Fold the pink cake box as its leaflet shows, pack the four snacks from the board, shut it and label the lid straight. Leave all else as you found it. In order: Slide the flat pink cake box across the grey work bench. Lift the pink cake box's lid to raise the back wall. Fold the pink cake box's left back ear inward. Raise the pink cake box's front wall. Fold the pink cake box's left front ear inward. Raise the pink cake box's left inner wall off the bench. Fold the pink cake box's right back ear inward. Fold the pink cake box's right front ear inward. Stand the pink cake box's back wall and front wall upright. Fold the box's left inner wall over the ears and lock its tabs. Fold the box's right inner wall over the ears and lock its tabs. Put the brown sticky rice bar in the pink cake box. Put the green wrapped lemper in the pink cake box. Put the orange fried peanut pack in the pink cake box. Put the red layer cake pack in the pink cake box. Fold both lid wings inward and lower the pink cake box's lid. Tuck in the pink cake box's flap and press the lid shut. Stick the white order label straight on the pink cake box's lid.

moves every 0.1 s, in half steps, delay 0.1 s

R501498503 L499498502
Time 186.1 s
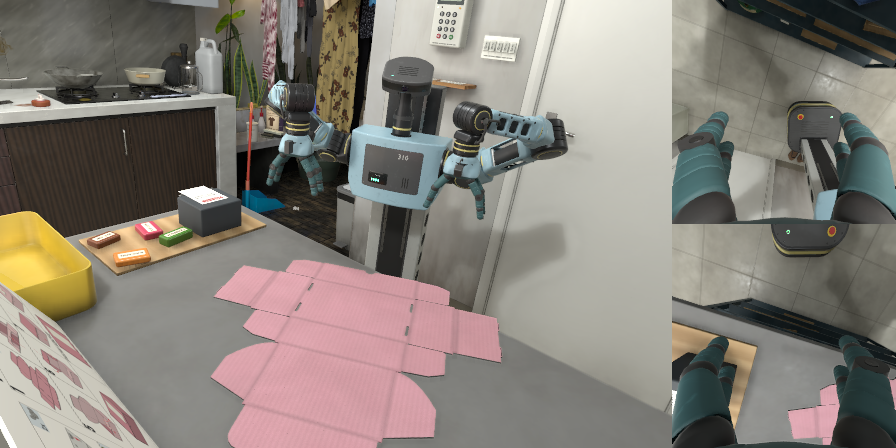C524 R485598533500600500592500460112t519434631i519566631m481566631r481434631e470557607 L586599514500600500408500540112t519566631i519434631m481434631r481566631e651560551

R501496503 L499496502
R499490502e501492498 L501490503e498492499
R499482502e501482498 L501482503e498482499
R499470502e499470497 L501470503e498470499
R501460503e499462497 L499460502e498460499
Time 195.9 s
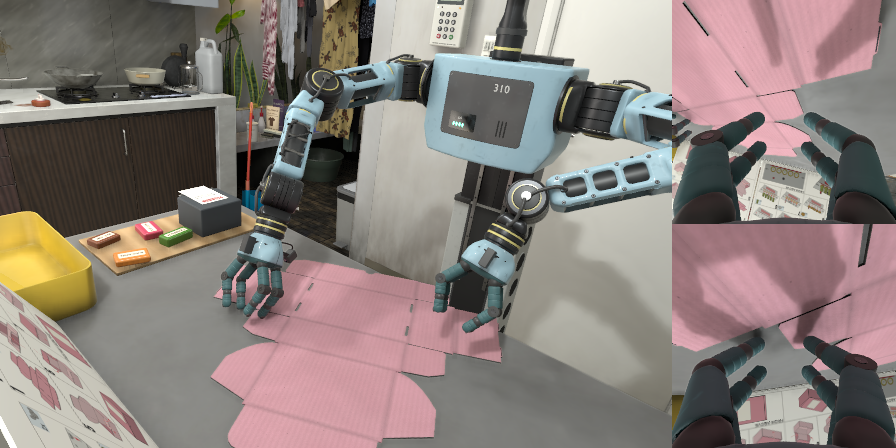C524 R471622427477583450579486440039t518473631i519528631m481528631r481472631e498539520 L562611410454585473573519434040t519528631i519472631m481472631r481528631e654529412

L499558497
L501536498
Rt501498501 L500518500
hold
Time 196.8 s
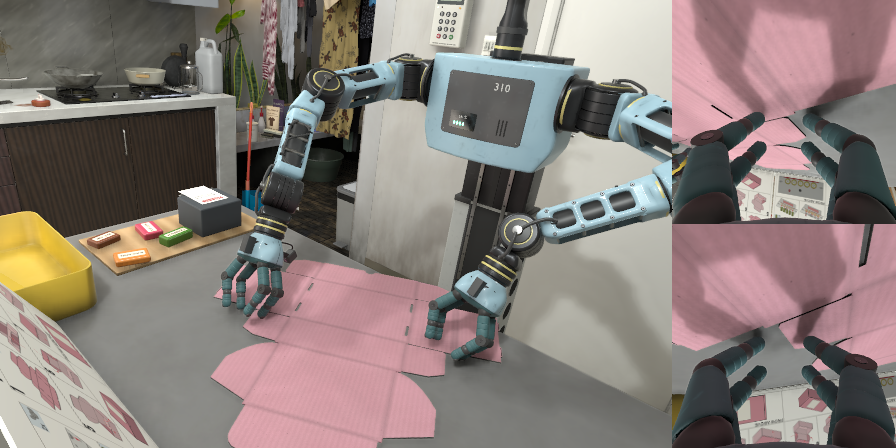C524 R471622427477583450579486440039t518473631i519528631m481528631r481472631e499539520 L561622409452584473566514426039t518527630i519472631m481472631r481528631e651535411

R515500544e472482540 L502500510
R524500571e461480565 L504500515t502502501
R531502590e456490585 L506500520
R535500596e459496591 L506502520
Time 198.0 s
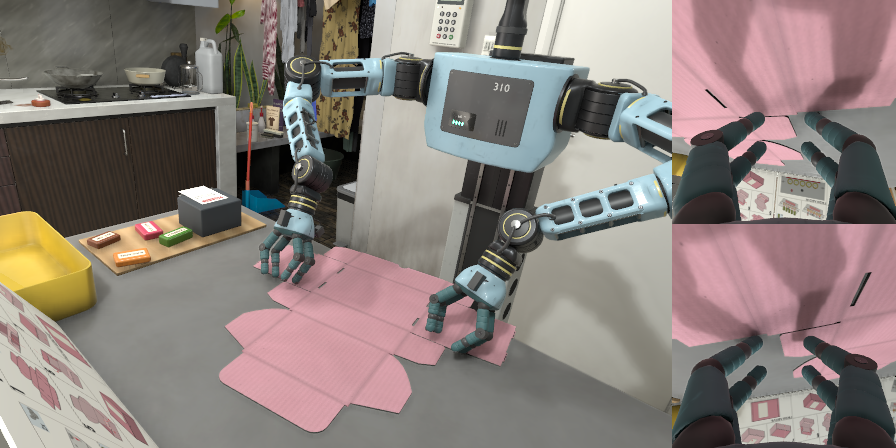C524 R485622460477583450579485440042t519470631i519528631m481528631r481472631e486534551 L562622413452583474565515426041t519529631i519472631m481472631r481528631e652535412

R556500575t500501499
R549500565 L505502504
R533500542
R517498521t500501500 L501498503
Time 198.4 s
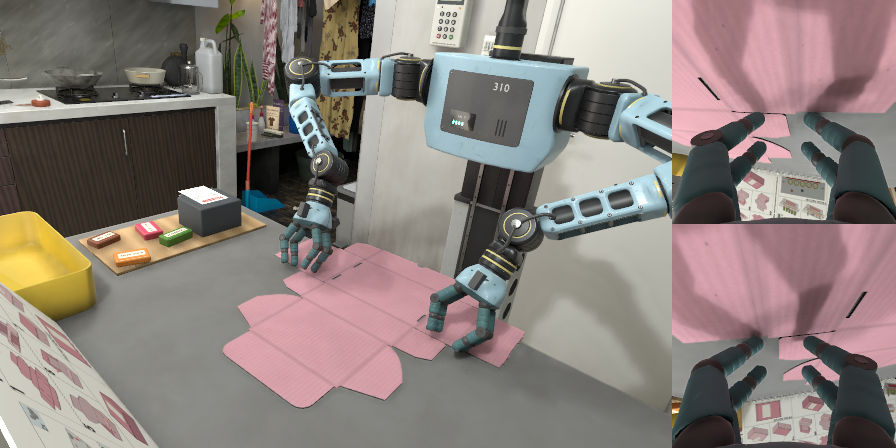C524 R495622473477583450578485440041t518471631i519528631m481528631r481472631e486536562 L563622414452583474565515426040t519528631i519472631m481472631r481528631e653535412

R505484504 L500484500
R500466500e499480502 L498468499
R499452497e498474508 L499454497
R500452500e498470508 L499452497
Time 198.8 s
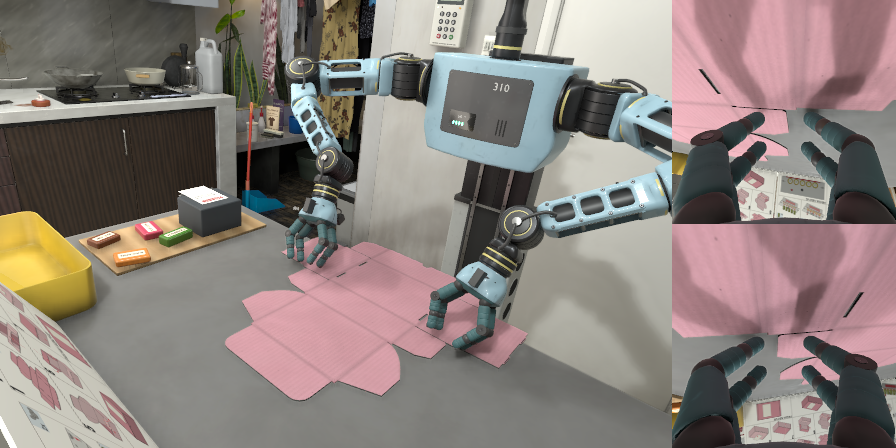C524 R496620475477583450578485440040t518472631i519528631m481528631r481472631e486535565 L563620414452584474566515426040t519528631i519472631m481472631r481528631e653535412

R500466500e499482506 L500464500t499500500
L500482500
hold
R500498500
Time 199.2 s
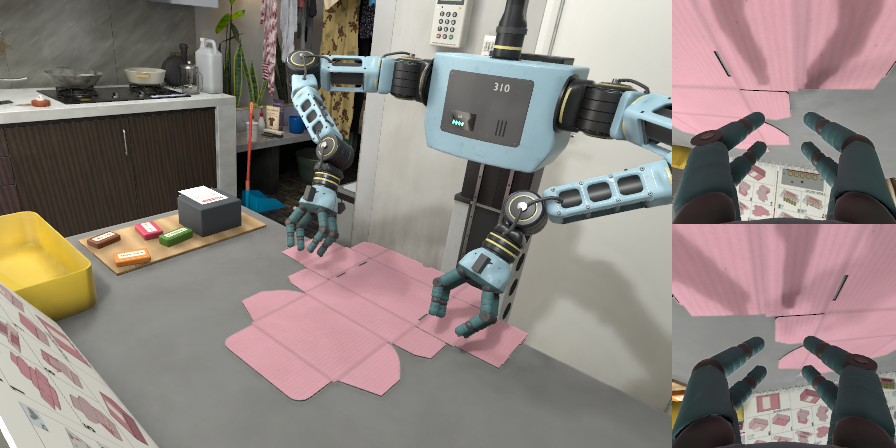C524 R496613475477584450578485440040t518472631i519528631m481528631r481472631e486532566 L563613414451583474566515426040t518528631i519472631m481472631r481528631e655532412

hold
hold
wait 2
R503498504 L504498502
hold
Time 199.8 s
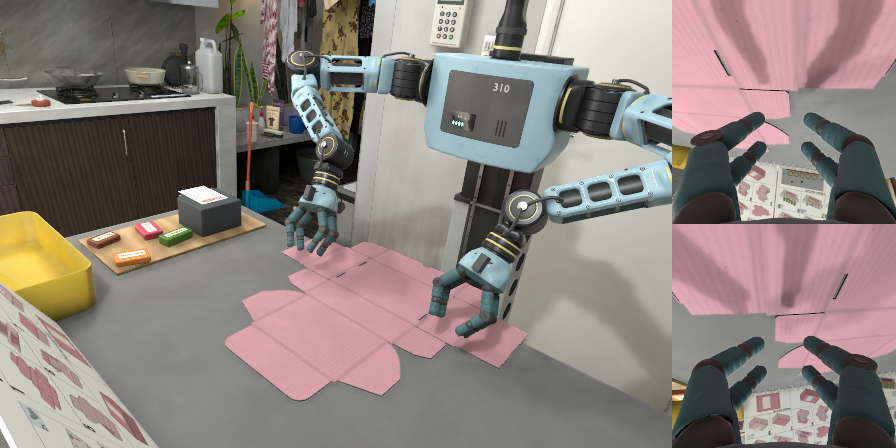C524 R496613474477584450578485440040t518472631i519528631m481528631r481472631e486532566 L563613414452584474566515426040t518528631i519472631m481472631r481528631e655532412

hold
hold
L501500503
hold
B495500500
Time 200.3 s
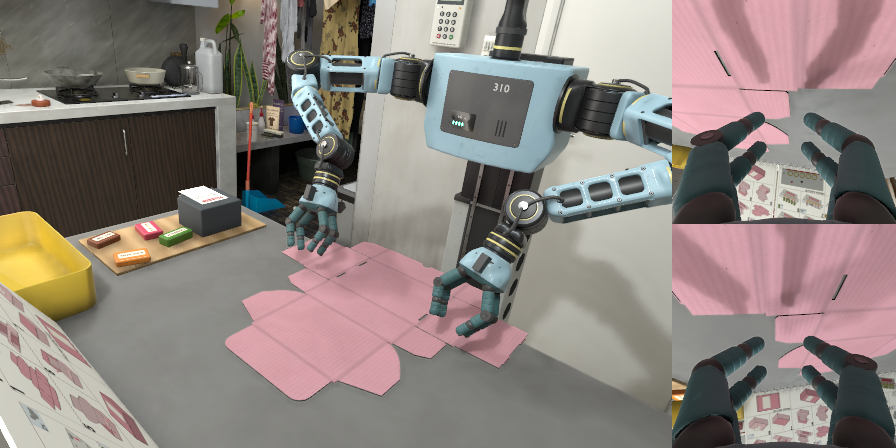C524 R496613475477584450578485440040t518472631i519528631m481528631r481472631e486532566 L563613414452584474566515426040t518528631i519472631m481472631r481528631e655532412

B483499500
R503498504 B469498501
B461497501
B465498501
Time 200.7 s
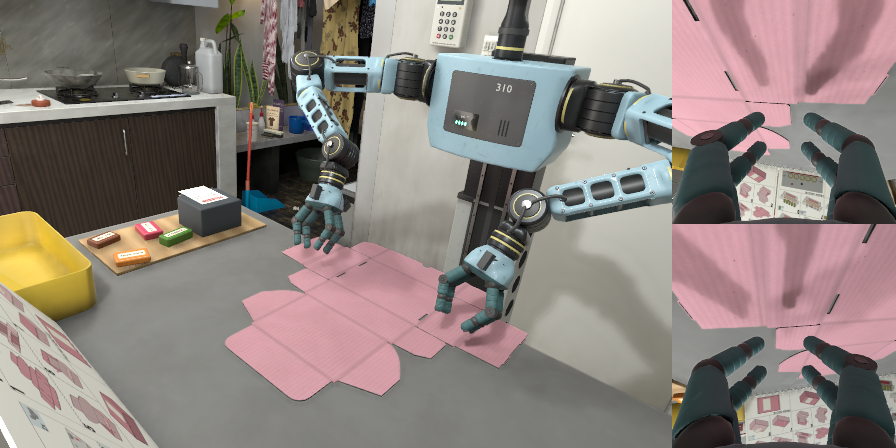C524 R501613481478584450578485440040t518472631i519528631m481528631r481472631e490532572 L568614420452584474566515426040t518528631i519472631m481472631r481528631e660532417

B478499500
hold
hold
hold
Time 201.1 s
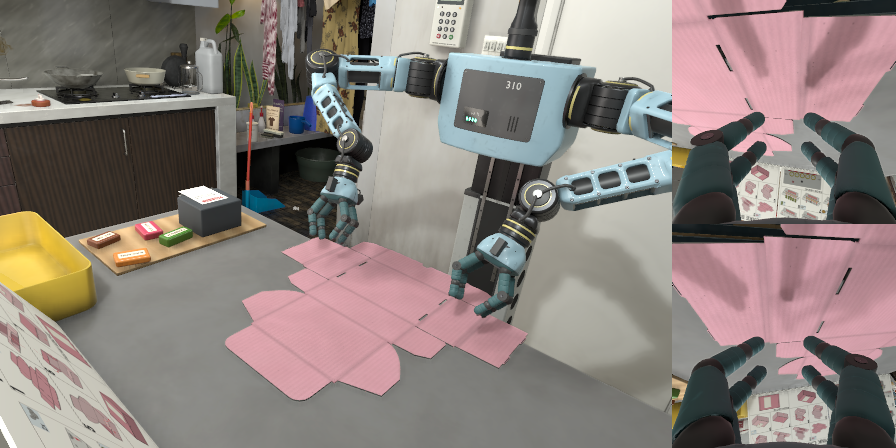C524 R508612488477583450579485440040t518472631i519528631m481528631r481472631e497532579 L574613428451583473566515426040t518528631i519472631m481472631r481528631e666532425

hold
hold
hold
hold
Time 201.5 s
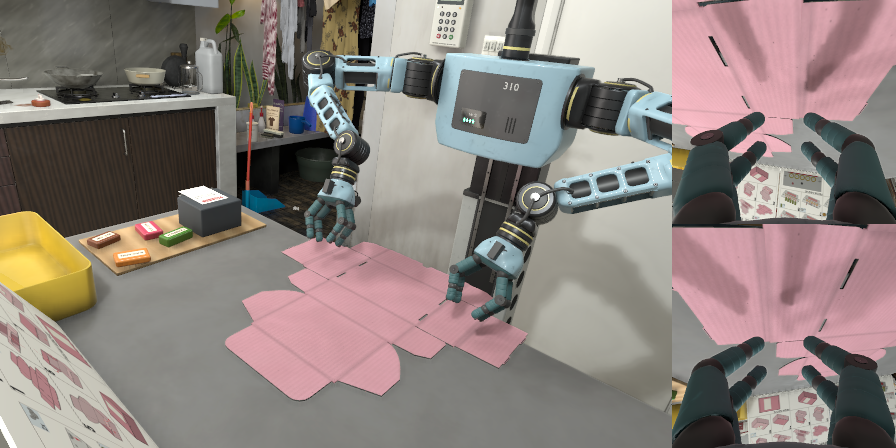C524 R507613487477583450578485440040t518472631i519528631m481528631r481472631e496532579 L573613427452583474566515426040t518528631i519472631m481472631r481528631e666532425

hold
hold
hold
hold
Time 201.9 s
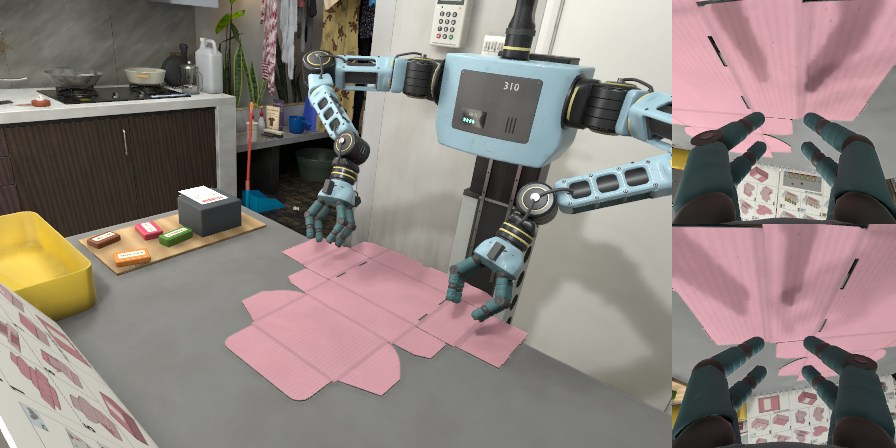C524 R507613487478584450579485440040t518472631i519528631m481528631r481472631e496532579 L573613426452584474566515426040t518528631i519472631m481472631r481528631e666532425

R528498497504500500500 L490498484511498505500
R556502489510502498500 L476500462524496511500
R591504481518504495500 L457500436535492519500
R612504477522504495500 L446500417544490523500
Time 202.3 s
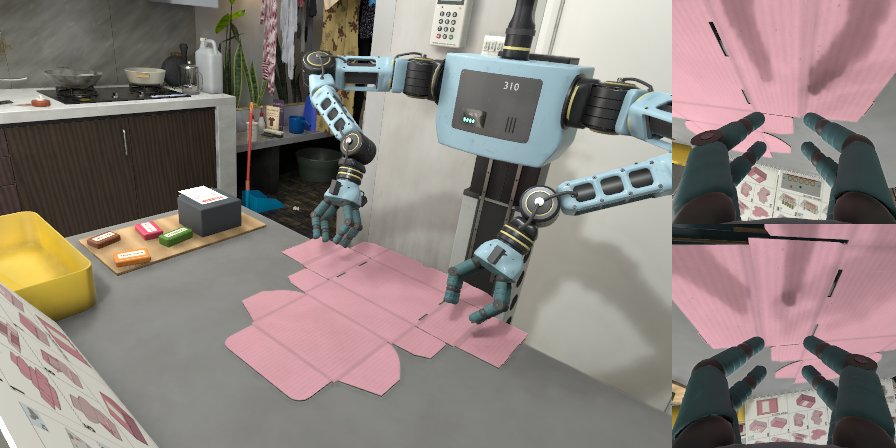C524 R512613486478585453578487439040t518472631i519528631m481528631r481472631e496532576 L571614423449584480566523429040t518528631i519472631m481472631r481528631e666531425

R624502476525504494500e512500380 L439498408549488527500e469512495
R626502477523504493500 L437494402550488530500
R627502478523504493500 L436492401549488532500
R627502478522504495500 L435494403549488532500
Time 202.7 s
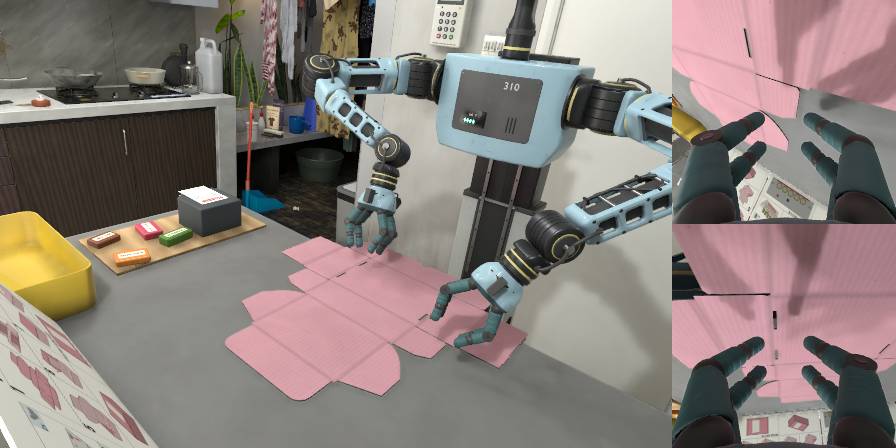C524 R533614482480592466576493435040t518472631i519528631m481528631r481472631e498532556 L560614408438579500565551445040t518528631i519472631m481472631r481528631e661533424

R621506477522502495500 L435504412549486532500
R609510480520502494500 L436516424548484534500
R574528488513502495500 L447528444541482530500
R537542495508502497500e529526461 L460534468532482526500
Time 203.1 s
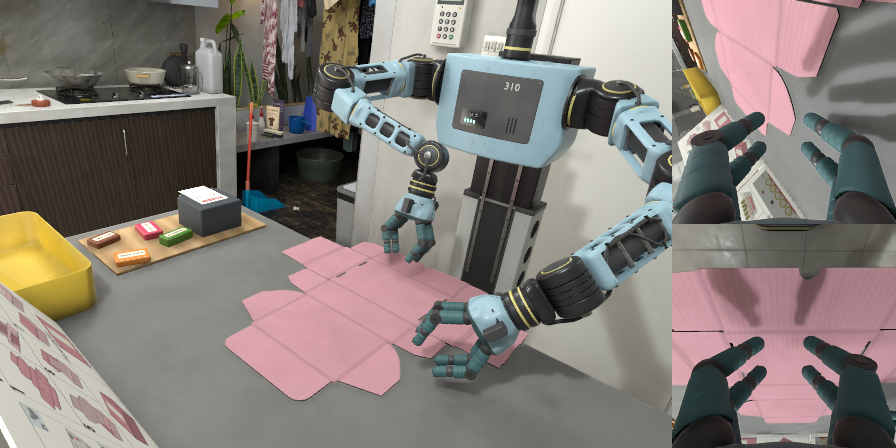C524 R553616478481596479574500433040t518472631i519528631m481528631r481472631e506536536 L548614392425564516557576468040t518528631i519472631m481472631r481528631e650549426

R510538502 L476526489521486516500
L490514502
hold
R501500503
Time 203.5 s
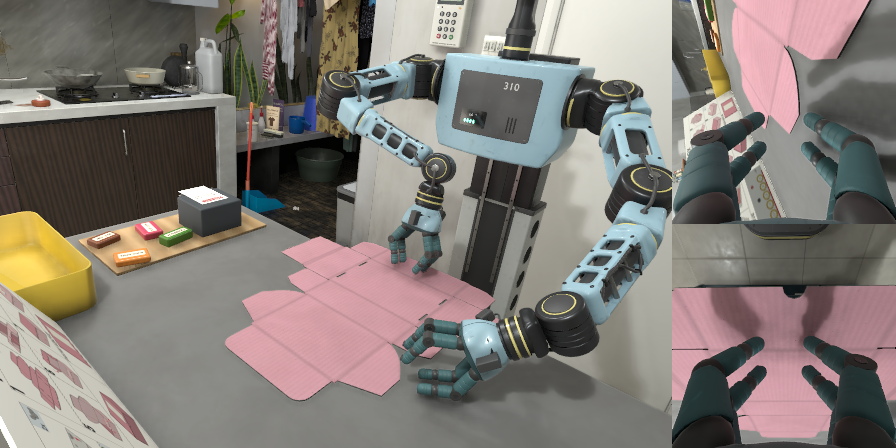C524 R556621478482597481574501433040t518472631i519528631m481528631r481472631e509539531 L544618389418554517552584482040t518528631i519472631m481472631r481528631e638558431

hold
hold
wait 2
R496500503 L499496506
hold
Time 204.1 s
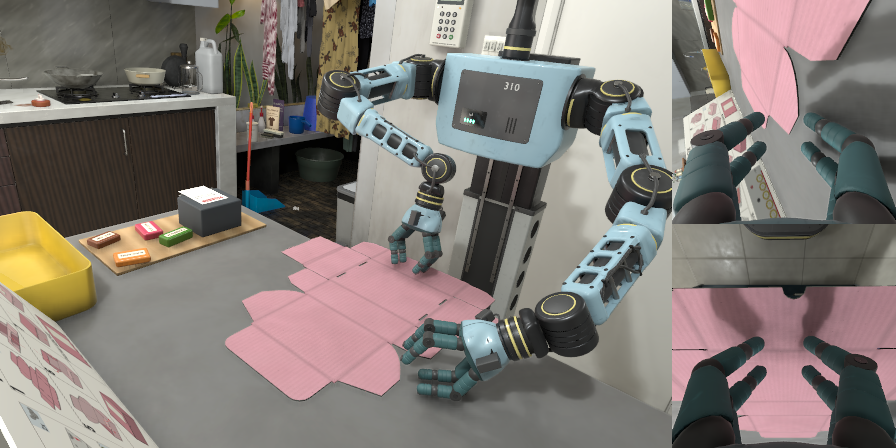C524 R556621478482597481574500433040t518472631i519528631m481528631r481472631e509539532 L544619389418554517552584482040t518528631i519472631m481472631r481528631e639558431

hold
R501498503
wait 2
R499506502
R499512502
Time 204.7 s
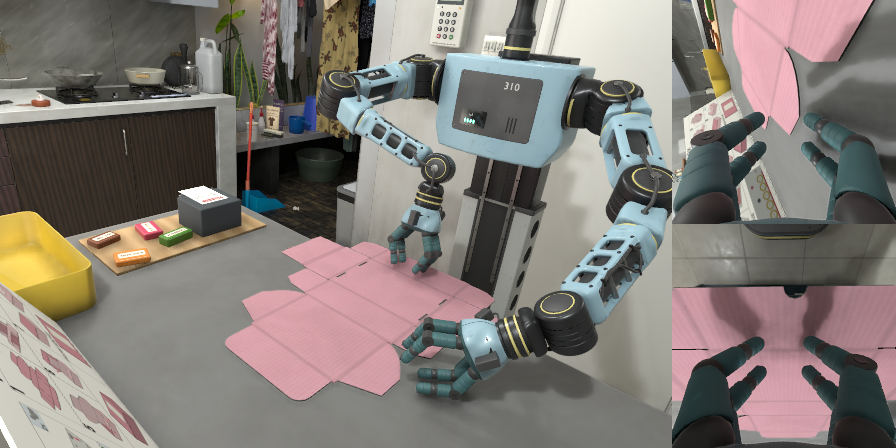C524 R555621478482597481574500433040t518472631i519528631m481528631r481472631e509539532 L544618390418554517552584482040t518528631i519472631m481472631r481528631e639558431

R499518502
R501518503
R501518503
R500518504
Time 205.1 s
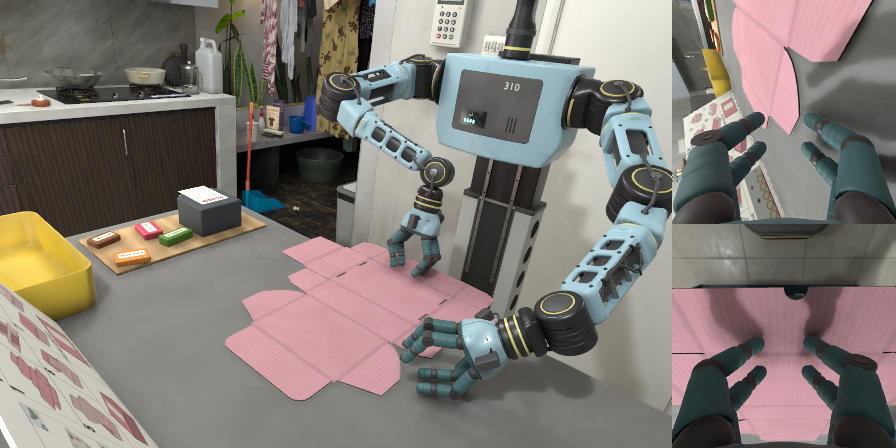C524 R555624478482597481574501433040t518472631i519528631m481528631r481472631e510541532 L544618389418554517552584482040t518528631i519472631m481472631r481528631e639558431

hold
R499506502 L497498507
R499502502 L475498519e482510509
L453498535e472514513
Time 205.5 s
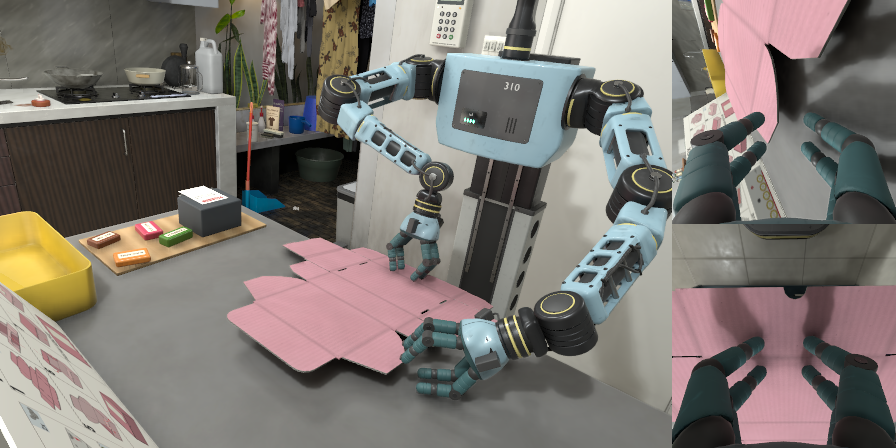C524 R555626478482597481574500433040t518472631i519528631m481528631r481472631e510542532 L544618390418554517552584482040t518528631i519472631m481472631r481528631e639558431

L439498546e465514514
L439496545497500501500e465506513
L460488534496500503500e485500504
R501496503 L479480521493500506500
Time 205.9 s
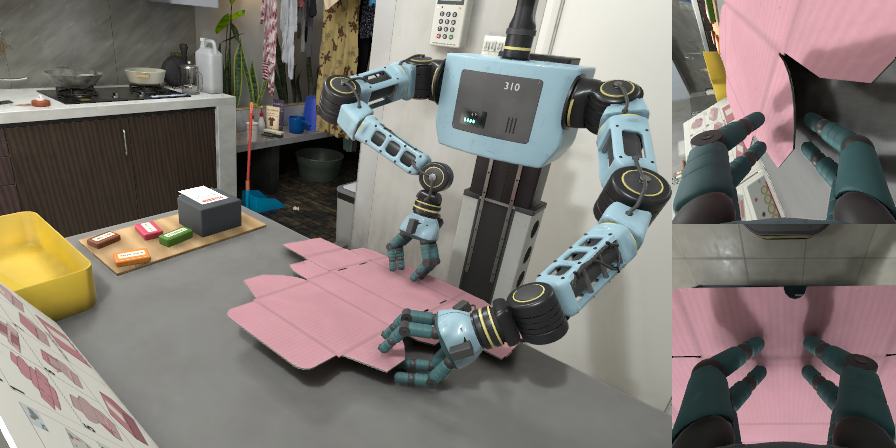C524 R555626478482597481574500433040t518472631i519528631m481528631r481472631e510542532 L535619396418554517552584482040t518528631i519472631m481472631r481528631e635560433

R501480503 L496482509
R501462503 L502488505
R492456494500496500500
R476464485500494500500
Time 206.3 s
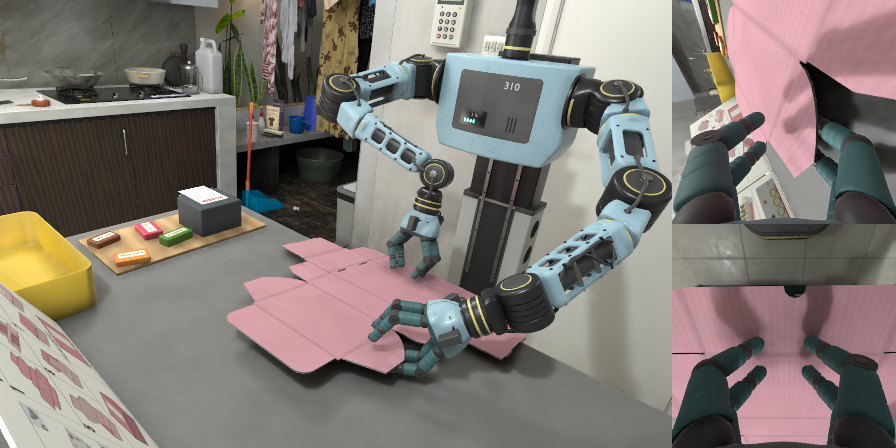C524 R555623478482597481574500433040t518472631i519528631m481528631r481472631e509541532 L532616398417553515550584479040t518528631i519472631m481472631r481528631e636559432

R449480467500488500500 Lt501500499
R424490449500482500500e485478517
R408494437500478500500
R402494432498478499500
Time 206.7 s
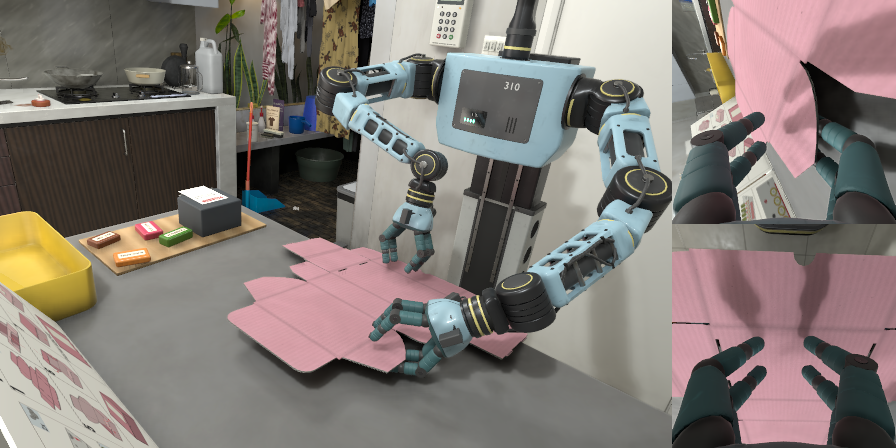C524 R548619473484597480578501438040t518472631i519528631m481528631r481472631e507537534 L533616398417553515550584479040t519528631i519472631m481472631r481528631e636559432

R413496441497480501500
R431502454497484501500
R459516474499490502500
R483532490 Lt499500501
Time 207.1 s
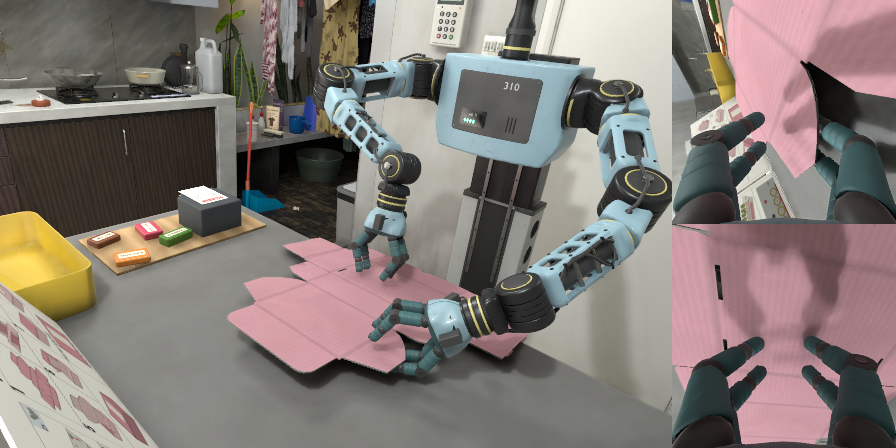C524 R533619462486597478585500448040t518472631i519528631m481528631r481472631e506536536 L532616398417553515550584479040t519528631i519472631m481472631r481528631e636559432

R497540501500498500500
R501536503 L500498504499502502500
R503526504 L495500511500506509500t500498500
R502520505t500500501 L489500519499510517500
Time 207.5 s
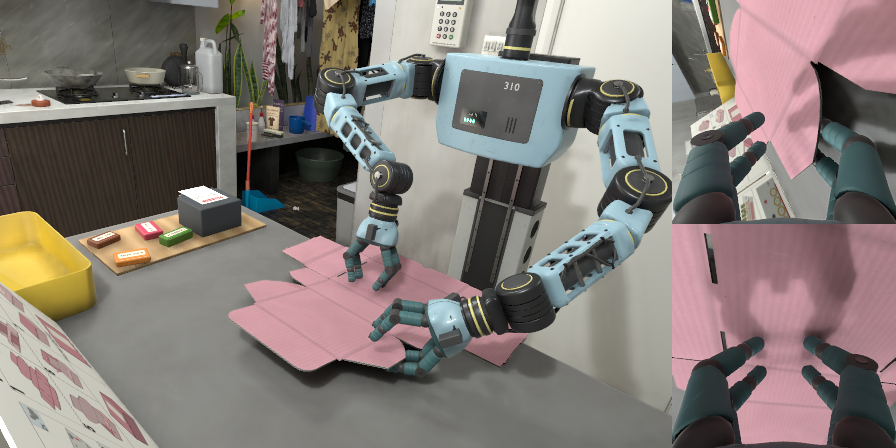C524 R531623460487597478586500450040t518472631i519528631m481528631r481472631e507539535 L533616398416553516549584479042t518530632i519472631m481472631r481528631e636559432

L485492526494514526500
L485478533491518533500t500497499
L490464535488518539500t500496499e513540519
Ri500503502e502504496 L497456539486518540500e521542521
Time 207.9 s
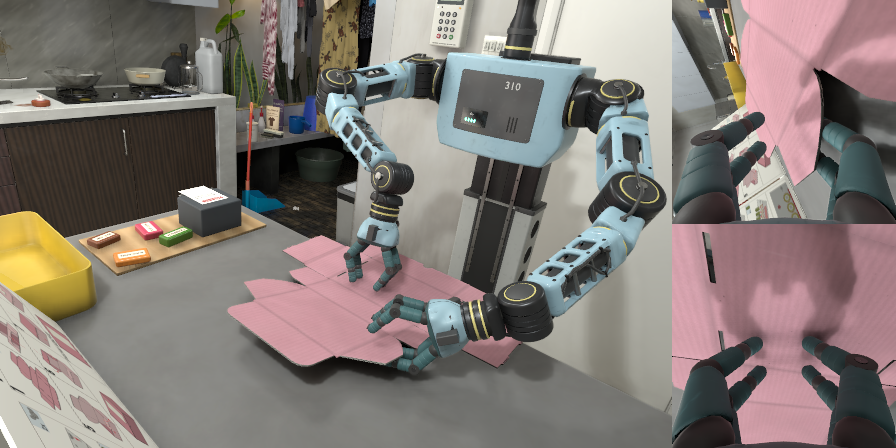C524 R531624461487597479586501450040t519470631i519526630m481528631r481472631e507539535 L531615401412542521536589473042t518530631i519472631m481472631r481528631e635563435

Rt500501501i500502502m500498500r500502500 L506452538483518541500e529538518
Rt500505499i500497500m500493498r500507498 L514450537484518539500t501494499
Rt500509498i500492498m500488497r500512497 L517452539482520538500
Rt500510498i500491498m500488497r500512497 L519454540482520538500e521528516
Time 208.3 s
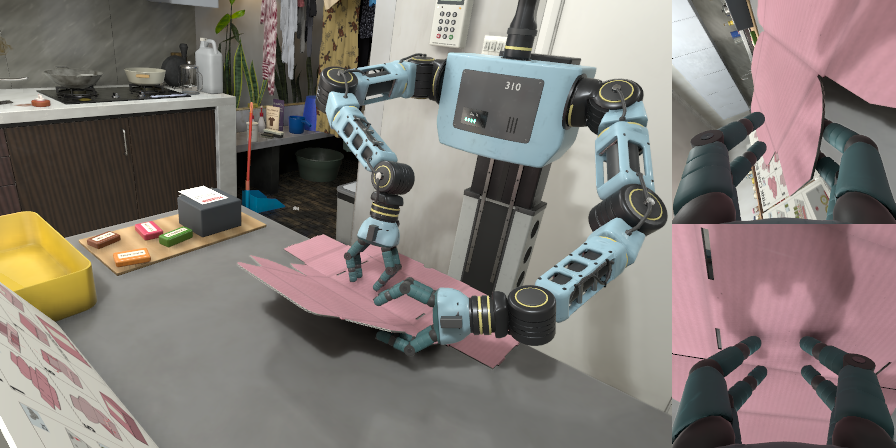C524 R531624461487597480586501450039t519469631i519524630m481526631r481474631e507538534 L532607406407523527512592461042t517530631i519472631m481472631r481528631e640569437

R497518501496500500500i500493499m500493498r500507498 L524456544479520536500t502495500e525528518
Rt500507500i500497500m500500501r500500501 L528458548475520535500
Ri500501501m500505501r500495501 L533458553472522531500
Rt499503501i500504502m500506502r500494502 L535462556471522528500
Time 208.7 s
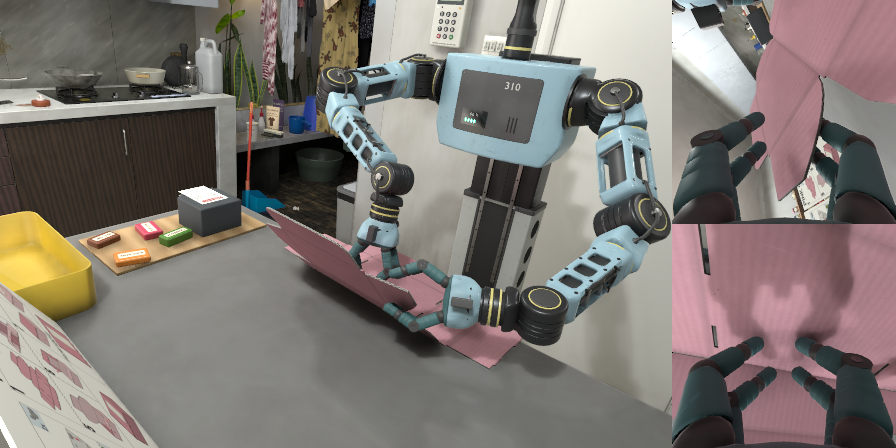C524 R531624461486597479587502450030t519472629i519519628m481516628r481484628e507538534 L537599412407508536488586450039t518527631i519472631m481472631r481528631e645573440

Rt499502501i500505502m500506501r500494501 L538466560469520528500e540524519
Ri500506502m500505501r500495501 L542472562468518527500
Rt500501501m500504501r500496501 L545478565465516523500t500498501
Ri500507502 L548484567464514521500t500499501
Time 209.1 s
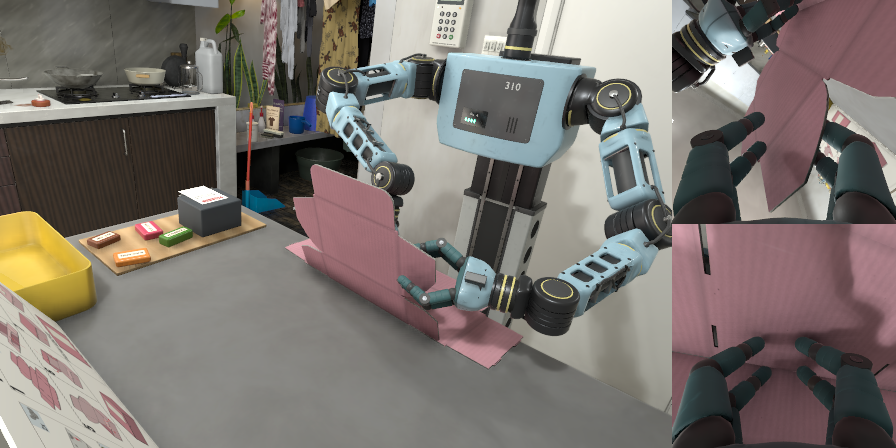C524 R531624461486597479586502450030t519473630i519519628m481523630r481477630e507538534 L544593421411501545469571437038t519527631i519472631m481472631r481528631e653577442

Rt500500501m500502500r500498500 L542488562465512519500
Rm500502500r500498500 L535490552471510515500e538516522
Ri500507502 L521494534482508511500
Lt500497499
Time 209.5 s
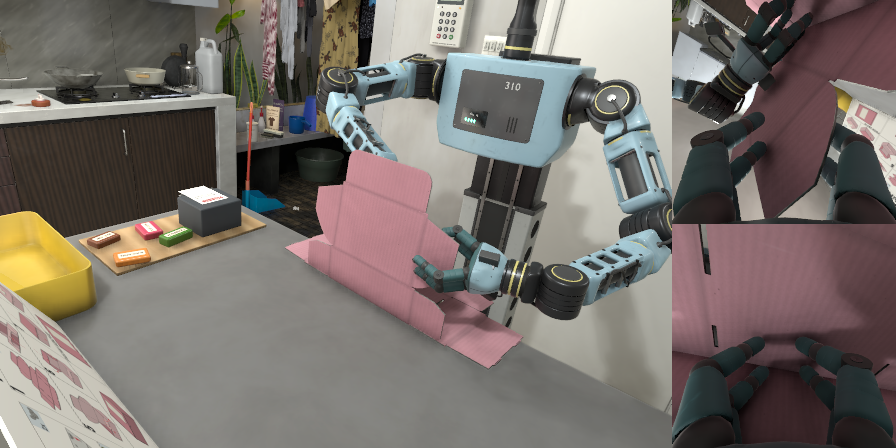C524 R531624461486597479586502450030t519473630i519519628m481526631r481474631e507538534 L552590431414502550458553426040t519528632i519472631m481472631r481528631e662579445

hold
Ri500508502 Lt499497499
Rm500501500r500499500
hold
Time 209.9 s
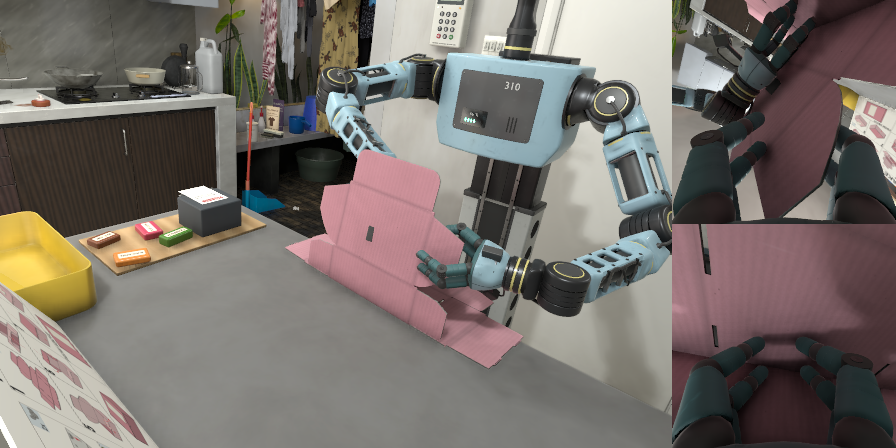C524 R531624461486597479587502450031t519473630i519520628m481526631r481474631e507538534 L553590433415502552455549425041t519529631i519472631m481472631r481528631e663580447

Lt500496499
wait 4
L496498498501500498500
L488502488508496493500
L477506474514492484500
L463510456522488477500
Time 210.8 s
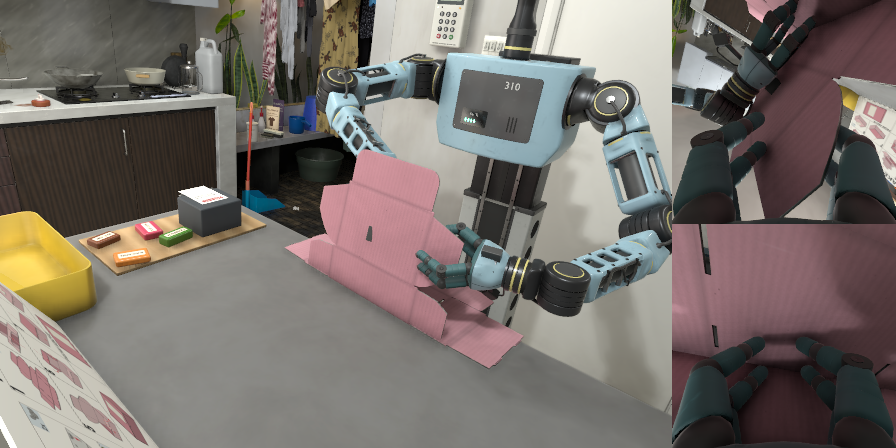C524 R531624461486597479587502450031t519473630i519520628m481527631r481474631e507538534 L553590432414502552456550425039t519528631i519472631m481472631r481528631e663580446

L452514442526484472500
L447518433528482469500t499500500
L449524430525482465500
L456532433518480462500t500501500
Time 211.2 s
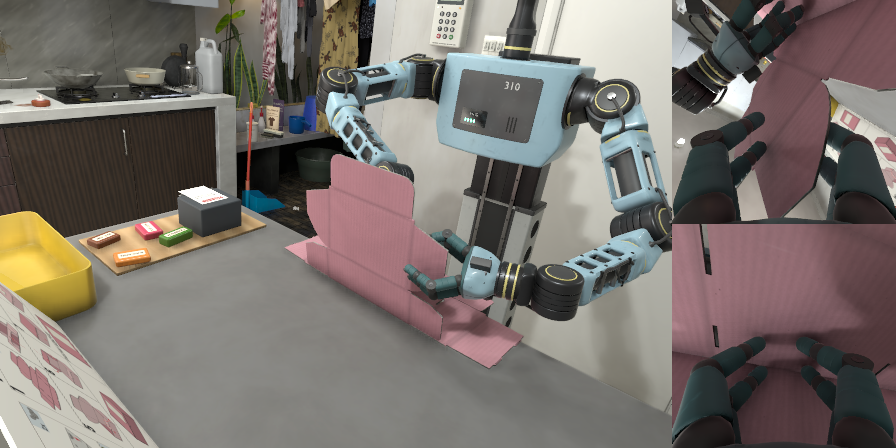C524 R531624461486597479587502450031t519474629i519520628m481527631r481473631e507538534 L545592424411508546470566431037t518525631i519472631m481472631r481528631e655578443

L466544436509480458500t500502500e459464470
L473554439502480457500e461462471
L475558440499482455500t501502500
L476554447499484460500
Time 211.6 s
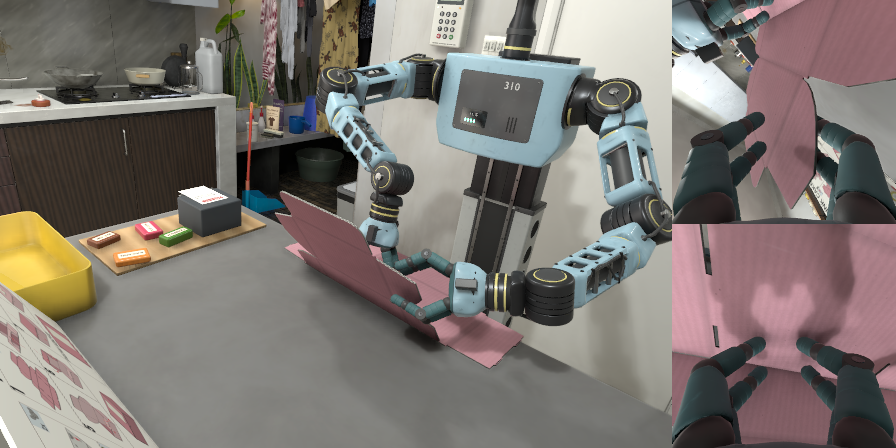C524 R531624461486597479587502450031t519474629i519520629m481527631r481473631e507538534 L539599413411525538493575435039t518527631i519472631m481472631r481528631e647572439

L482546454497486463500
L510534456497494474500
L540526452495502482500
L563520450494508489500
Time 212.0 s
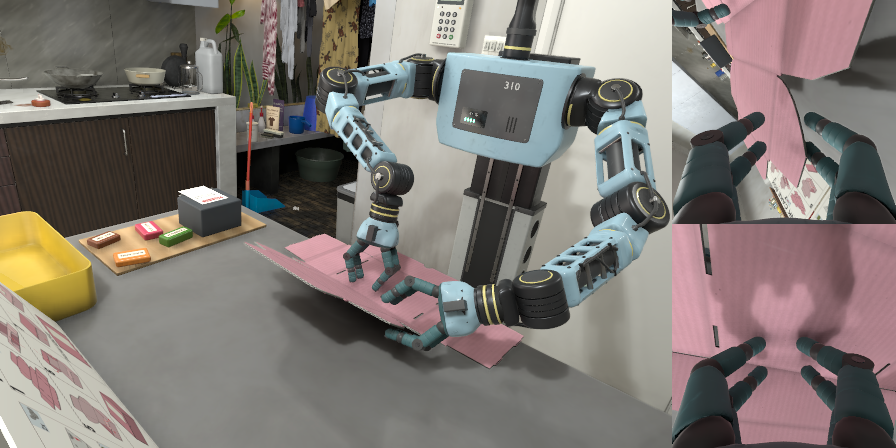C524 R531624461486597479587502450031t519474629i519521629m481527631r481473631e507538534 L536608404415543531514574434040t519528631i519472631m481472631r481528631e639567436

L568516454495510491500
L548508469
L525504485
hold
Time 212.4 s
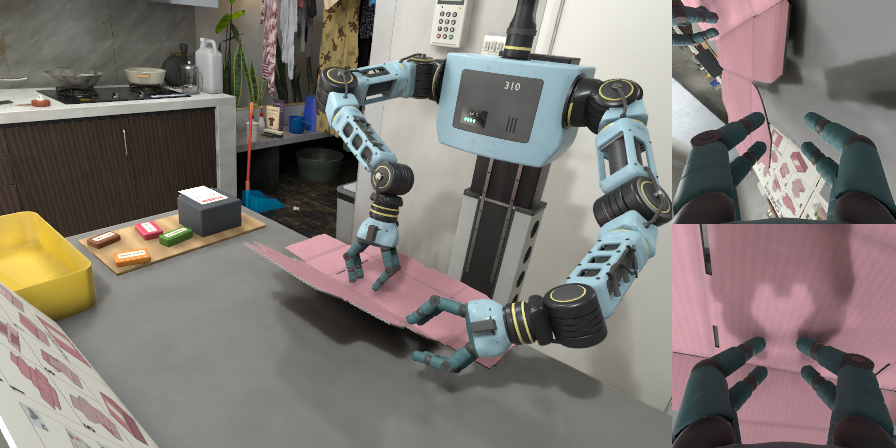C524 R531624461486597479587502450031t519474629i519520628m481527631r481473631e507538534 L547611396419549533515571432040t519528631i519472631m481472631r481528631e639564434

L500500500
hold
L500504504497502501500
L509514524496504503500
L521526545493506506500
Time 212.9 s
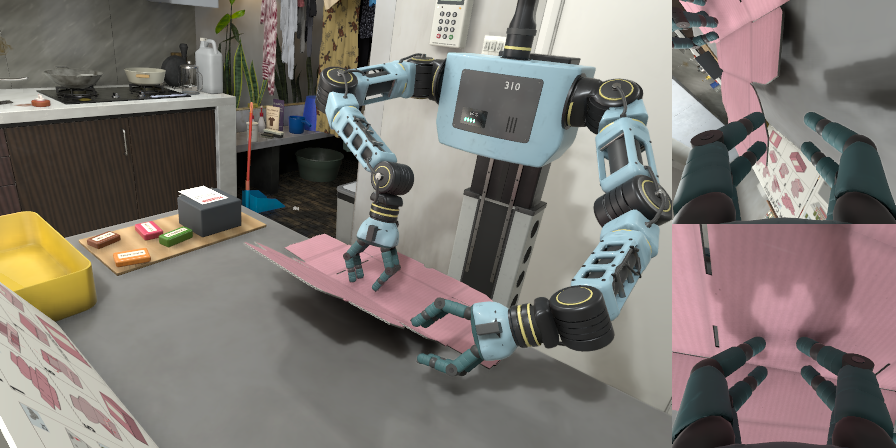C524 R531624461486597479587502450031t519474629i519520628m481527631r481473631e507538534 L548611396420549534515571431040t519528631i519472631m481472631r481528631e639564434

L528534559492508507500
L527532561492508507500e563528512
L507524556496508505500
L484512548
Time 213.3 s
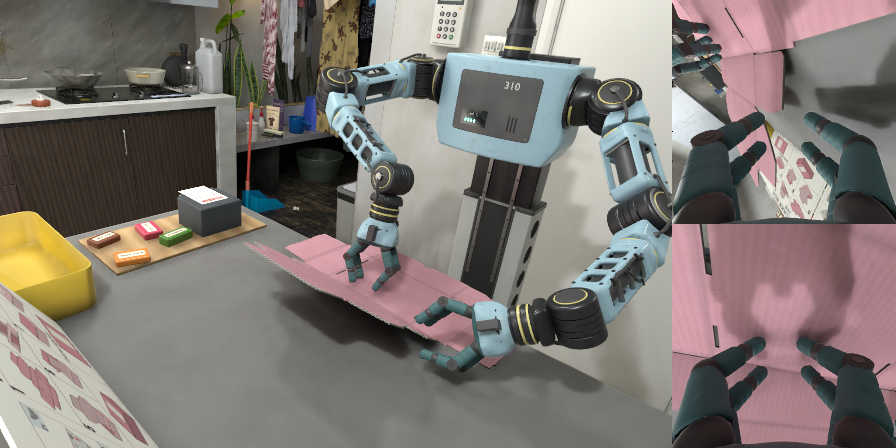C524 R531624461486597479587502450031t519474629i519520628m481527631r481473631e507538534 L552616404419548535510568427040t519528631i519472631m481472631r481528631e649569436

L470504541
L470498537
L494482537
L516466541
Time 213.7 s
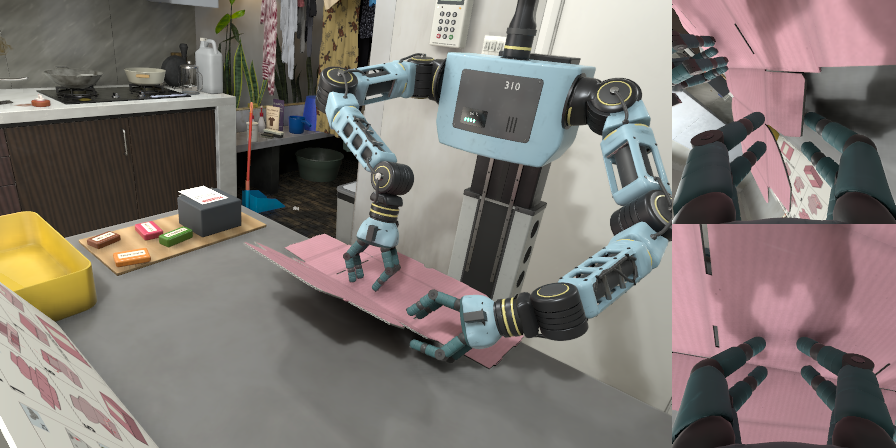C524 R531624461486597479587502450031t519474629i519521628m481527631r481473631e507538534 L548617412420548536507568427040t519528631i519472631m481472631r481528631e650571437

L532450550
L528444562
L512446569
L488454574t499498500e529484494
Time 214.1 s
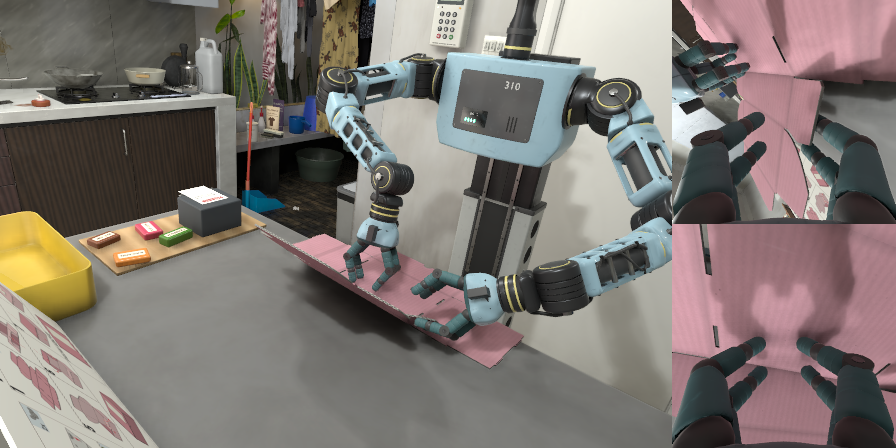C524 R531624461486597479587502450031t519474629i519520628m481527631r481473631e507538534 L552610420420548535508567426041t519530631i519472631m481472631r481528631e662570437

L460470567e493494492
L437484559t499497500e463504494
L427502543t500496500e445514501
L430514531t500495500e440518505
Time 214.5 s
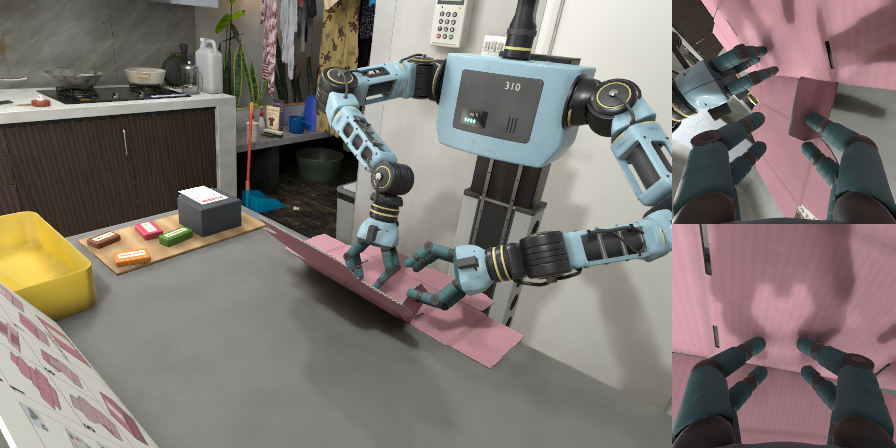C524 R531624461486597479587502450031t519474629i519520628m481527631r481473631e507538534 L547604431420548536508568427043t518531631i519472631m481472631r481528631e663568436

L451516519e457514506
Le478508505
hold
L500502500
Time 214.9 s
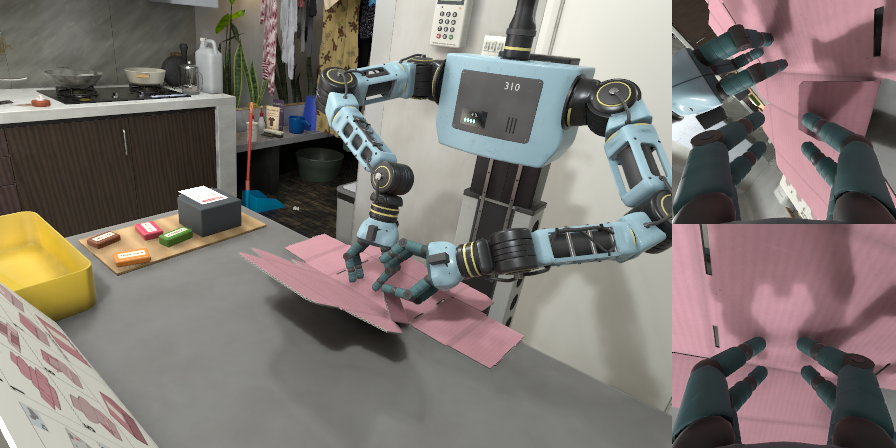C524 R531624461486597479587501450031t519474629i519521628m481527631r481473631e507538534 L538606436420548536507568427038t518526631i519472631m481472631r481528631e655570437

Lt501501500
hold
hold
Lt500502500
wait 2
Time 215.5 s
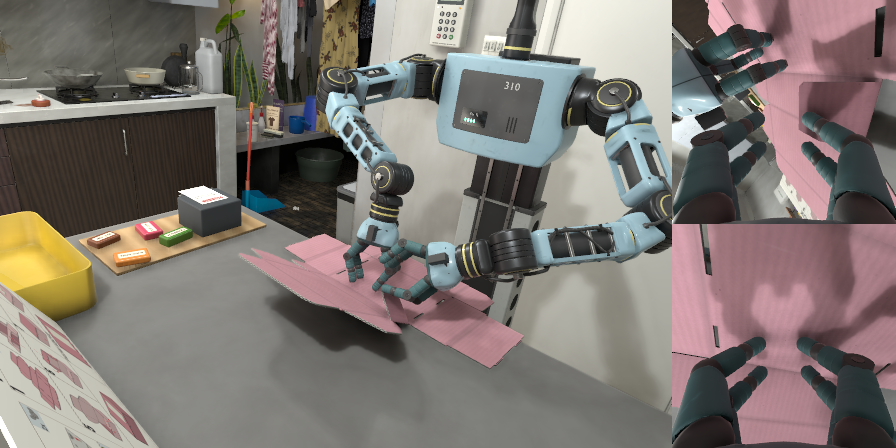C524 R531624461486597479587502450031t519474629i519521628m481527631r481473631e507538534 L538606436420548536507568427038t519526631i519472631m481472631r481528631e655570437

Lt500502500
hold
hold
hold
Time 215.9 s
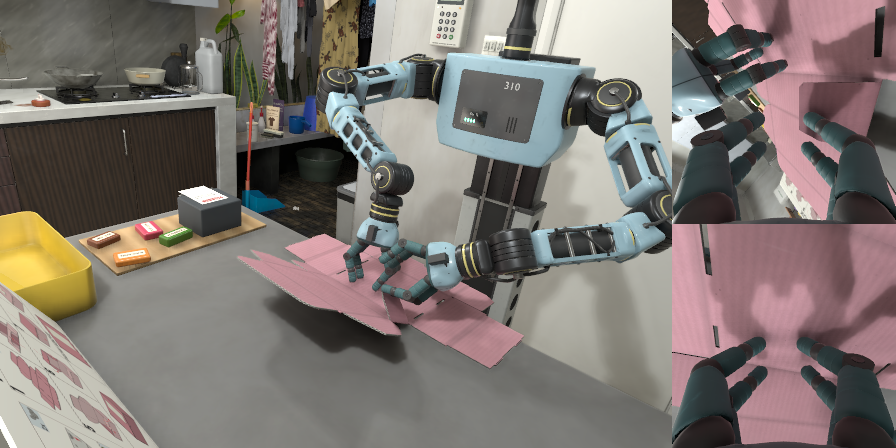C524 R531624461486597479587502450031t519474629i519521628m481527631r481473631e507538534 L538606436420548536507568427040t519528631i519472631m481472631r481528631e655570437

hold
L497502496
hold
L497502496
L499502497
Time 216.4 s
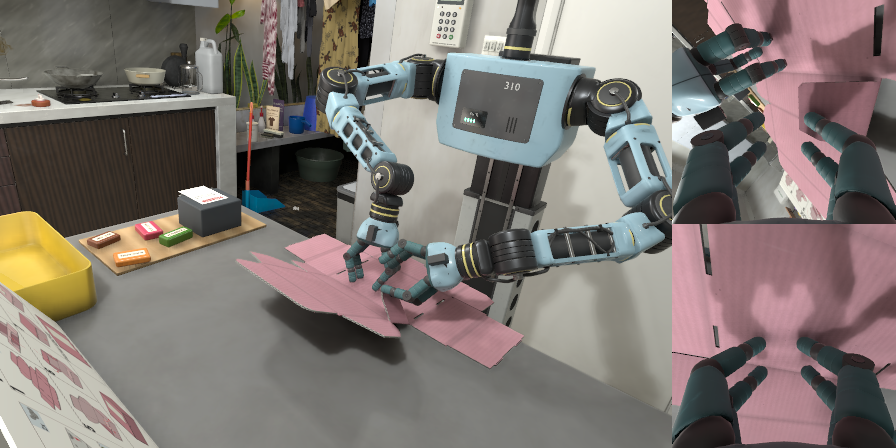C524 R531624461486597479587502450031t519474629i519521628m481527631r481473631e507538534 L538606435420548536507568427040t519528631i519472631m481472631r481528631e655571437

hold
Lt499501500
hold
L510494489504500495500
